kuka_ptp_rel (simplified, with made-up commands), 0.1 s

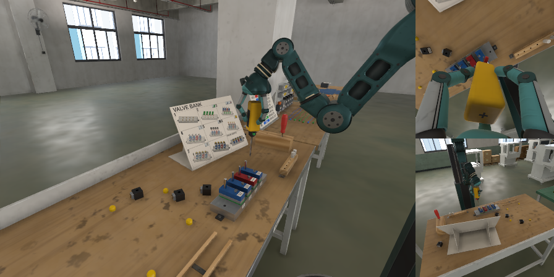R joints 3 18 125 18 -106 162, 470 10 269, 1 -2 -100, -90 -44 0, 42, tips 0 -29 152, 26 15 152, -25 15 152. Torso joints 842. Base. Camera 223 733 493, 49 -79 -38, -85 -53 1

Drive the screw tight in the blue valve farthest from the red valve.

PTP_REL {A1 -3.93, A2 -0.04, A3 -0.50, A4 -0.21, A5 0.34, A6 -0.11}
GRIP(27.1)
